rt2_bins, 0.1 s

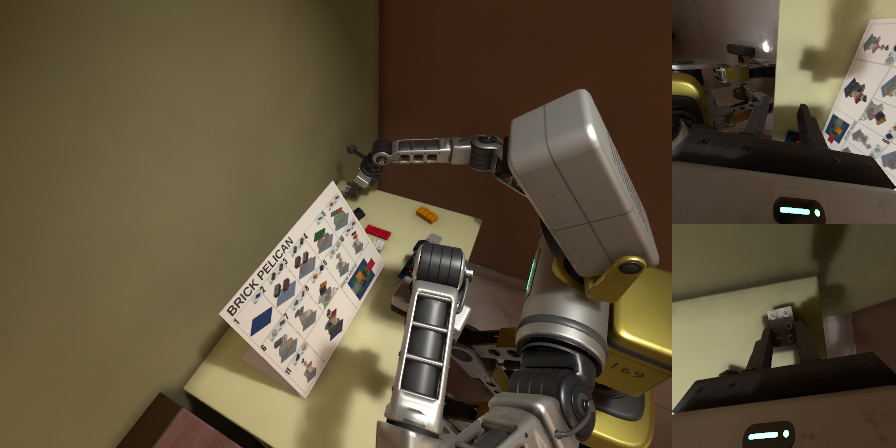R 665 -303 20, 50 5 -87, 10 -100 0, 30. L 251 199 241, 0 0 -100, 99 -11 0, 39. Base. Camera 205 496 851, 38 -56 -73, -87 -49 -8

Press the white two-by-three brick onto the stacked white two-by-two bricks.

0 128 128 134 128 128 130 255 128 128 128 128 128 128 164 128 128 128
